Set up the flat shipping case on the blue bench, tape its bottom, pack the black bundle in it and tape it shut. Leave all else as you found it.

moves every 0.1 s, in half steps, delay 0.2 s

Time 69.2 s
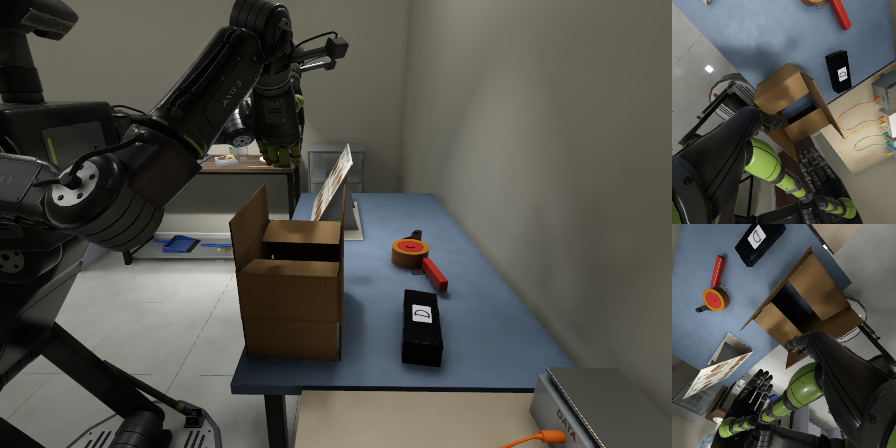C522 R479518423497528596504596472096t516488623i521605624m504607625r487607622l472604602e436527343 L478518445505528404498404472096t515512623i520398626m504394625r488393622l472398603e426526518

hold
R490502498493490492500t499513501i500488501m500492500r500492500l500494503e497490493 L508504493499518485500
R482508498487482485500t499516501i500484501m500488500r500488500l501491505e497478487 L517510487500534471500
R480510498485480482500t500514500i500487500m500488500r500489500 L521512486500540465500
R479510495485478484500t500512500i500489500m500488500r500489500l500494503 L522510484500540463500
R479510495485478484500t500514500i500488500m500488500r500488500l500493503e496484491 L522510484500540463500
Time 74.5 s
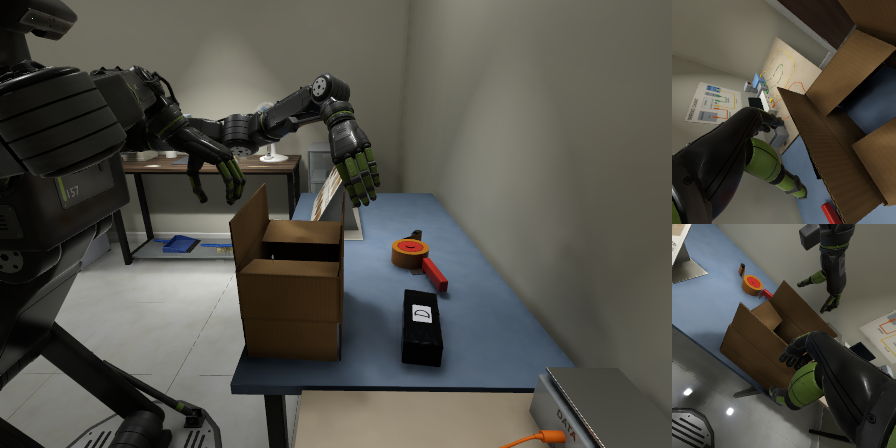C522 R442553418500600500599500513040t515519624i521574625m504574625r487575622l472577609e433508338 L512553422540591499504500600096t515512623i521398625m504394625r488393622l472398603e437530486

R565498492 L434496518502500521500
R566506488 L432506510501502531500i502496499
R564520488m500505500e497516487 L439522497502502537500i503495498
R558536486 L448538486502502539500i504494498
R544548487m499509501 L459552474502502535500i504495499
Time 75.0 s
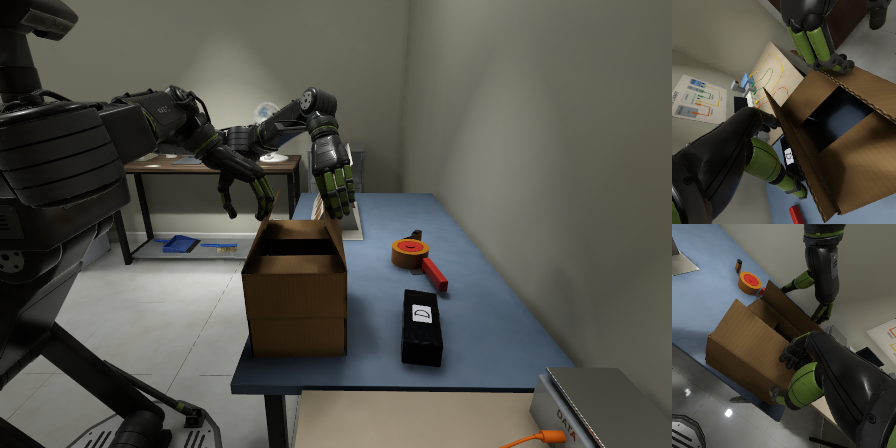C522 R459557416499600500599501514037t515519624i521574625m504568624r487575622l472577609e432512334 L497557426521598500502500600096t515512623i517396624m504394625r488393622l472398603e435535493

R527552490m499508502 L472560467502502529500
R514550491i500503501m499506502 L483556466502504519500i505496499
R506538493i500504501m500505502 L488542471i506498499
R501508494i500504501 L492512482i504500500
R499476496m500504501 L493480492i500502501m501496500
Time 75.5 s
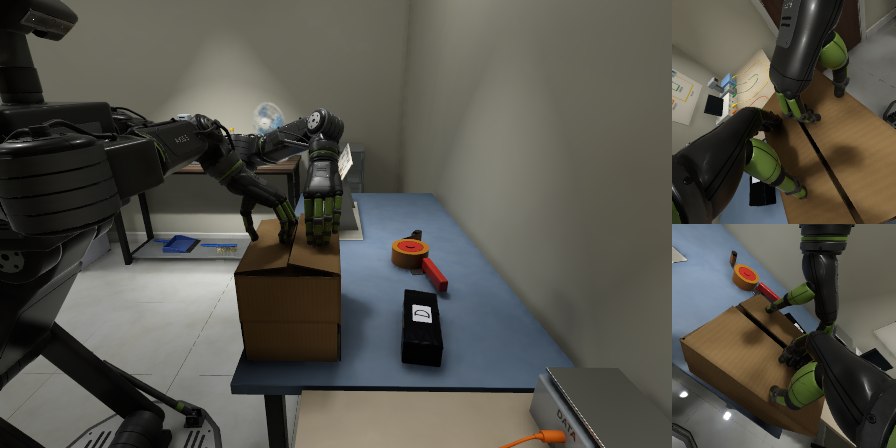C522 R466569414500600500599500515040t515519624i521573625m504575625r487575622l472577609e432519333 L490568420500600498503502600096t515512623i522391623m503397625r488393622l472398603e436540486

R497438497m500503501e497460503 L498442500i498502501m501496500
R496410501m500502501 L498414502i498503501
R495396503i500500499 L497398503
R494406501i500499499m500501500 L495406503502500498500m500501500
R496438501m500497499 L496438501
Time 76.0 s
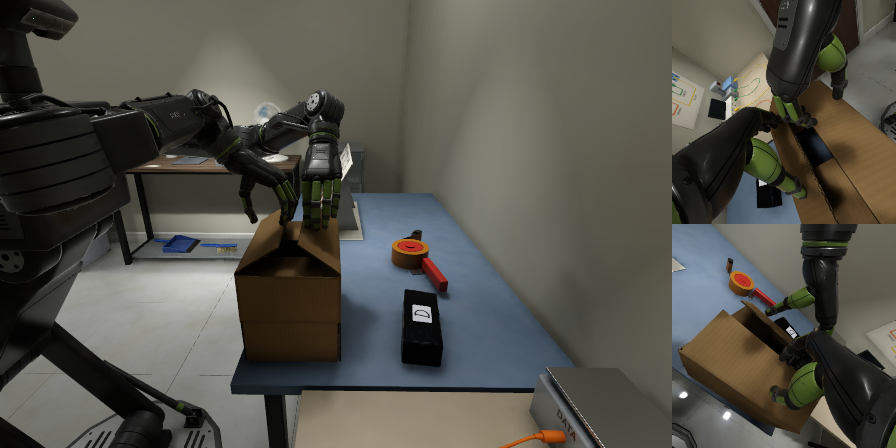C522 R466552413500600500599500514043t515519624i521576626m504578626r487575622l472577609e431510333 L490552419500600500503500600096t515512623i521395624m504393625r488393622l472398603e437530483

Ri500499500 L498478502
R498498502m500497499 Li500499500
hold
hold
hold
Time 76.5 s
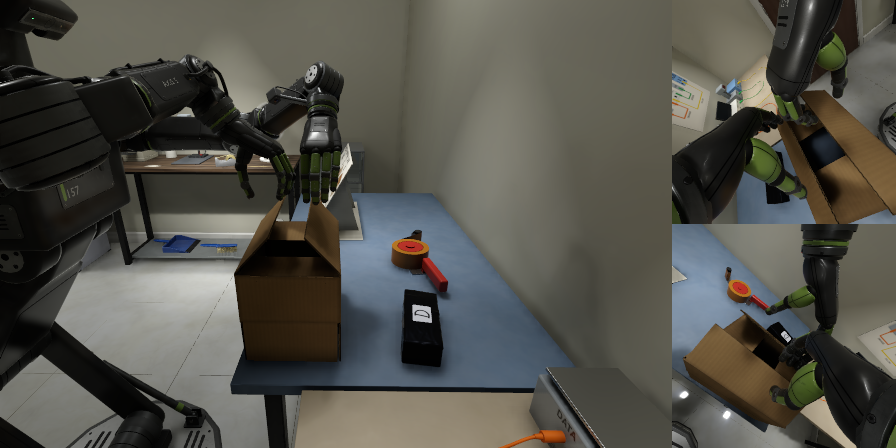C522 R466545414500600500599500514041t515519624i521574625m504575625r487575622l472577609e430506333 L490545419500600500503500600096t515512623i521394624m504393625r488393622l472398603e438525482

L502498546500478500500
L509498590500454500500e485518593
L512498611500446500500
L511498609500446500500
L512496605500446500500
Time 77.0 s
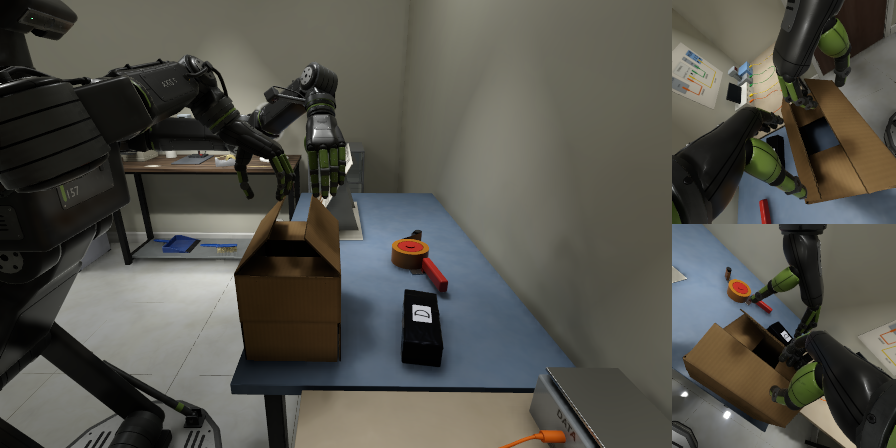C522 R466545414500600500599500514041t515519624i521574625m504575625r487575622l472577609e430506333 L492544434500600501477499597096t515512623i521394624m504393625r488393622l472398603e435529498

R498498498 L512496603500446500500
L512496603500446500500
L512498603500446500500
L514496603500446498500
L514494603500446498500
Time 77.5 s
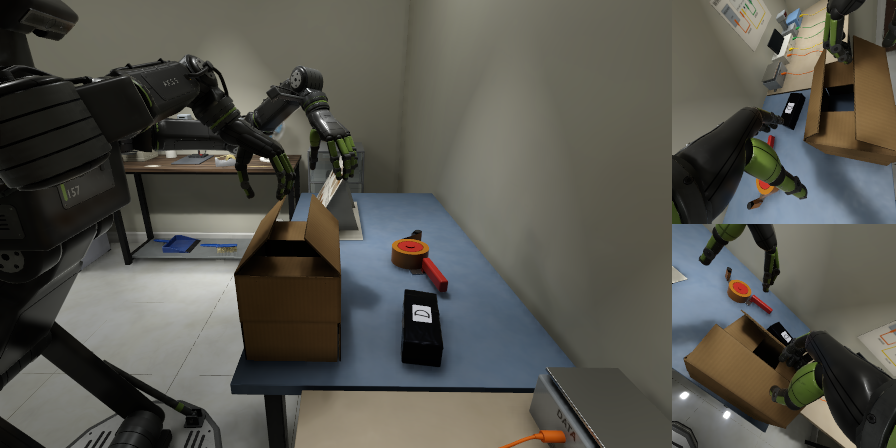C522 R466544414500600500599500514041t515519624i521574625m504575625r487575622l472577609e430506333 L496544463500600500432500573096t515512623i521394624m504393625r488393622l472398603e426531518

L512496603500446500500e468492544
L512498601502448500500e471490537
L514496603502446500500e475492529
L512494601500446500500e478494524
L512494601500446498500e481492520
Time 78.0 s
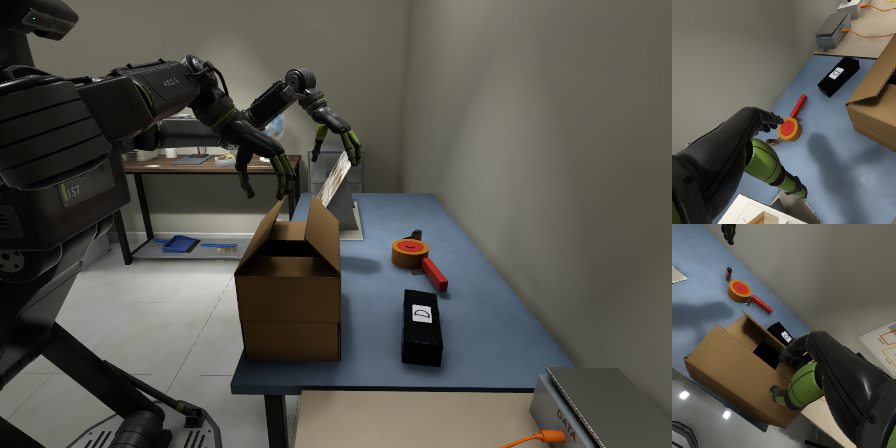C522 R466545414500600500599500514041t515519624i521574625m504575625r487575622l472577609e430506333 L500544493500600500405500530096t515512623i521394624m504393625r488393622l472398603e417530530

L512496601502448498500e486488515
L514494603502446500500
L514494603500446500500
L514496602500446500500
L512496595502450500500
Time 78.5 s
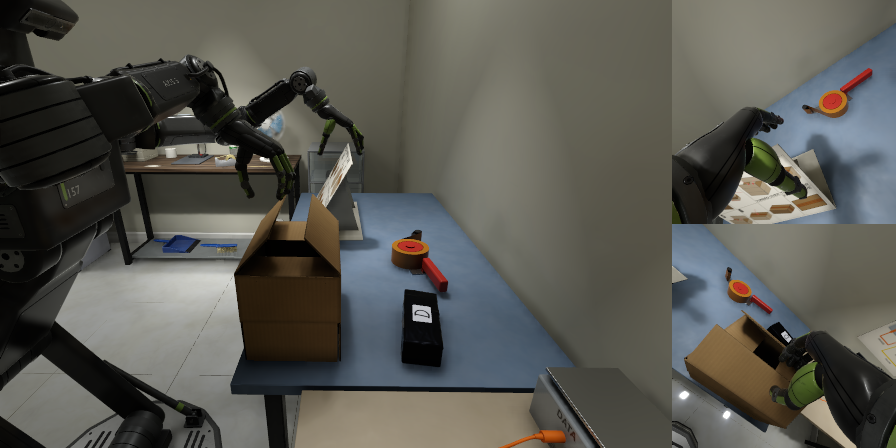C522 R466544414500600500599500514041t515519624i521574625m504575625r487575622l472577609e431506333 L504543522500600499402500480096t515512623i521394624m504393625r488393622l472398603e413527534

L506496557502470498500
L501496515502490498500
L497496497
hold
B501500499
